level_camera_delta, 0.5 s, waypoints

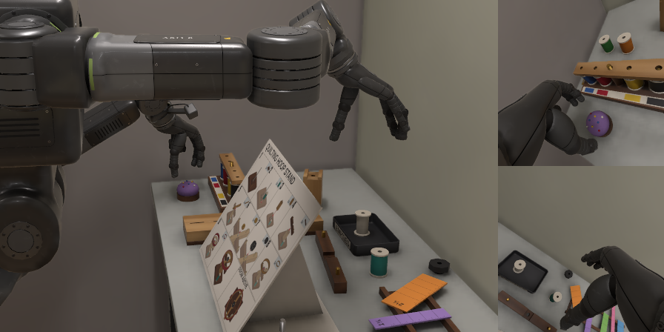R 210 371 1209, 0 100 0, 98 0 20, 96, tips 15 -12 123, 21 106 124, 4 106 125, -13 107 122, -28 104 102. L -151 559 1554, 0 100 0, -53 0 -85, 69, tips 15 -4 125, 24 -88 125, 6 -89 125, -10 -40 66, -21 -39 60. Base. Camera 638, 0 34 94, 100 0 0

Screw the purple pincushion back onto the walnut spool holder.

R501500499 L500512500500500500499t500500500i500500500m500500500l500499499 B500500501
